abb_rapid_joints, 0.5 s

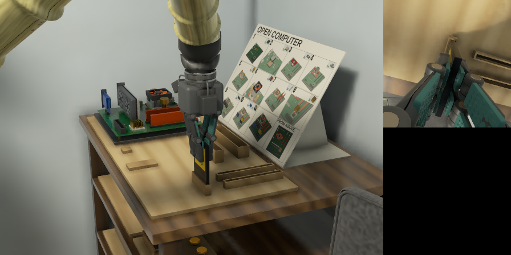R joints 155 47 11 121 -63 -56 -26, 602 -388 98, 0 0 -100, 89 -46 0, 6. Torso joints 586. Camera -215 -1077 544, 71 62 -35, 66 -76 -1
MoveAbsJ [155.4,47.1,10.8,120.8,-62.6,-55.9,-26.3], vmax, fine, tool0;
g_MoveTo 6.2;
Set_torso [586.2];

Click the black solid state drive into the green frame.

MoveAbsJ [156.0,43.5,16.3,119.7,-57.2,-59.1,-25.3], vmax, fine, tool0;
g_MoveTo 0.3;
